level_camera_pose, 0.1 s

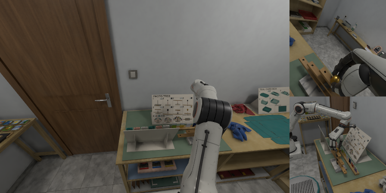R 462 569 516, 0 100 -1, 41 -1 -91, 18, tips 21 43 176, 34 83 178, 9 83 178, -14 61 80, -31 60 72. Base. Camera 775, 0 53 85, 100 0 0
R616642379500600499541499409018t500500500i500500500m500500500r500500500l500500500 B500500500

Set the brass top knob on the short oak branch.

R616640379500600499541499409003t503517495i498490497m500493497l501500500
